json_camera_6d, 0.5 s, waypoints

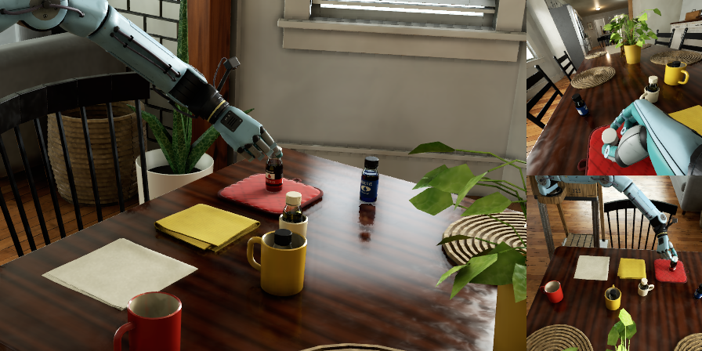R 21 -56 1850, 61 54 58, 47 34 -81, 15, tips 15 24 125, 15 65 126, 6 43 74, -9 40 66, -21 39 59. Camera 734, 4 -93 -37
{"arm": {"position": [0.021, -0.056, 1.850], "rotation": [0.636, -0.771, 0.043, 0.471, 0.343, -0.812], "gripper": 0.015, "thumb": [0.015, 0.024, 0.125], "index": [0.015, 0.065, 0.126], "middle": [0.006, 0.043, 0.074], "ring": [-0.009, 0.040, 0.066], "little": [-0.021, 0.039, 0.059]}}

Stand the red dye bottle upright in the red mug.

{"arm": {"position": [0.018, -0.073, 1.834], "rotation": [0.644, -0.765, 0.026, 0.443, 0.345, -0.828], "gripper": 0.000, "thumb": [0.016, 0.043, 0.119], "index": [0.017, 0.047, 0.120], "middle": [0.006, 0.043, 0.069], "ring": [-0.010, 0.040, 0.061], "little": [-0.020, 0.040, 0.055]}}
